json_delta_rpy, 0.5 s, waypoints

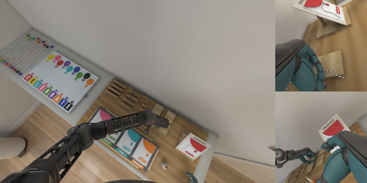R -23 -252 145, 63 76 -13, 77 -64 -1, 96, tips 16 -12 123, 24 106 124, 6 106 126, -10 40 66. L 284 -164 38, 0 -3 -100, 13 99 -3, 0, tips 18 -39 106, 20 -51 108, 7 -44 65, -10 -41 58. Base. Head 3 69. Camera 216 2 875, 36 2 -93, 4 -100 0

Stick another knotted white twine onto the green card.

{"right": {"position": {"x": 0.0, "y": 0.8, "z": -0.3}, "thumb": {"thumb_x": -0.1, "thumb_y": -0.1, "thumb_z": 0.0}, "index": {"index_x": 0.3, "index_y": 0.0, "index_z": -0.1}, "middle": {"middle_x": -0.1, "middle_y": -0.3, "middle_z": -0.1}, "ring": {"ring_x": -0.1, "ring_y": 0.1, "ring_z": -0.3}}, "left": {"position": {"x": -17.4, "y": 144.8, "z": 8.4}, "rotation": {"roll": 0.2, "pitch": 0.3, "yaw": -0.1}, "thumb": {"thumb_x": 0.2, "thumb_y": -2.2, "thumb_z": -1.2}, "index": {"index_x": -0.6, "index_y": 1.9, "index_z": -1.0}, "middle": {"middle_x": 0.0, "middle_y": 0.0, "middle_z": 1.3}, "ring": {"ring_x": 0.0, "ring_y": -0.3, "ring_z": 2.4}}, "base": {"forward": 0.0, "left": -0.2, "turn_left": 0.0}, "head": {"pan": -0.1, "tilt": 0.0}}
